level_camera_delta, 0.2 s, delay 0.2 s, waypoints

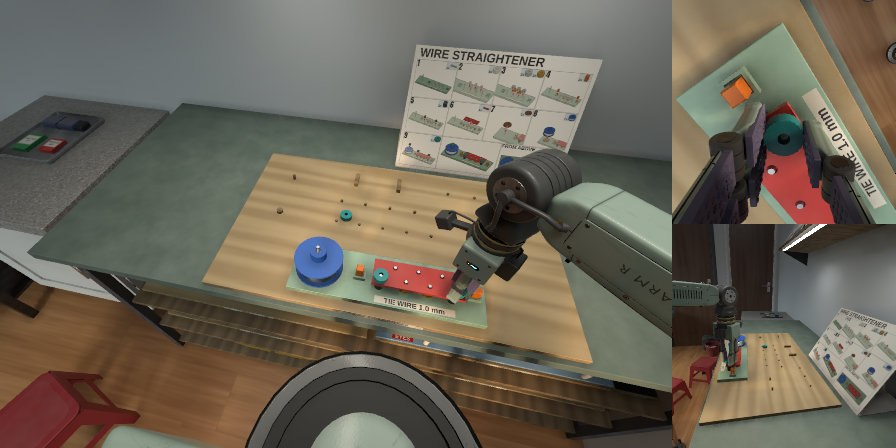R 220 478 247, 0 100 0, -71 0 -70, 26. Base. Camera 1316, 0 77 63, 100 0 0

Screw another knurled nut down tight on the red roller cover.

R500499499500605500488 B500500500
